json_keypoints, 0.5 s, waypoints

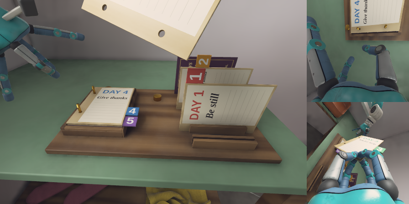R 339 -17 274, 7 93 -37, 97 2 24, 2, tips 0 -7 122, 8 0 119, 0 8 120, -8 0 122. L 425 301 112, 41 -30 -86, -64 -77 -3, 31, tips 0 23 123, 96 0 108, 0 -22 123, -96 0 108. Base. Head 12 34. Camera 164 18 233, 82 17 -55, 20 -98 0
{"right": {"points": [330.5, -128.5, 318.4, 328.9, -17.5, 271.6, 349.9, -17.1, 276.8], "thumb": [0.0, -6.7, 121.9], "index": [8.4, 0.0, 119.0], "middle": [0.0, 8.3, 119.9], "ring": [-7.8, 0.0, 122.0]}, "left": {"points": [376.2, 336.9, 215.6, 408.4, 280.8, 111.3, 441.3, 320.2, 112.9], "thumb": [0.0, 22.7, 123.3], "index": [96.3, 0.0, 108.3], "middle": [0.0, -22.1, 122.8], "ring": [-96.3, 0.0, 108.3]}, "base": [0.0, 0.0, 0.000], "head": [0.201, 0.586]}

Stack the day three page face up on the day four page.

{"right": {"points": [270.4, -42.9, 202.1, 302.8, 71.2, 181.4, 321.0, 63.7, 178.1], "thumb": [-1.0, 10.3, 109.8], "index": [-7.6, -3.0, 108.0], "middle": [-3.0, -9.7, 107.9], "ring": [17.2, -3.0, 102.0]}, "left": {"points": [376.2, 336.9, 215.6, 408.2, 280.6, 111.3, 441.5, 320.3, 112.9], "thumb": [0.0, 22.6, 123.2], "index": [97.4, 0.0, 108.2], "middle": [0.0, -22.4, 122.9], "ring": [-97.4, 0.0, 108.2]}}
